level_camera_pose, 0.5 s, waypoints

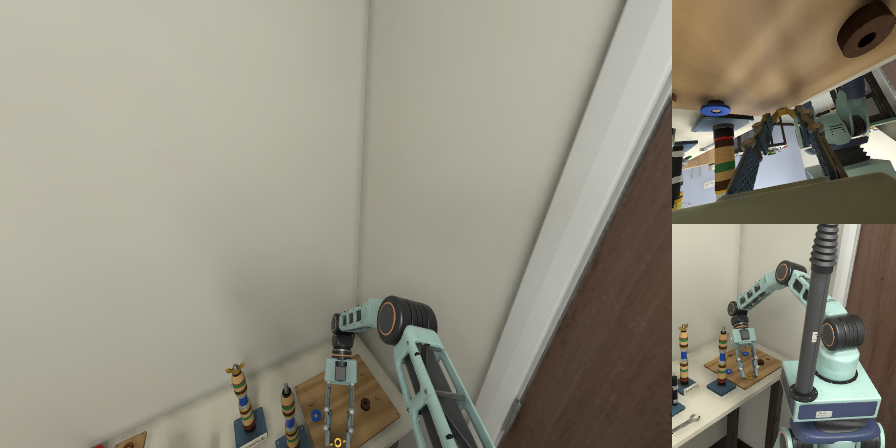R 6 770 352, -6 62 -78, 100 0 -8, 41. Base. Camera 800, 0 38 93, 100 0 0
R502692338494562422600500492041 B500500500

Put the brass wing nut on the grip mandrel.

R502693338492548412600500491032
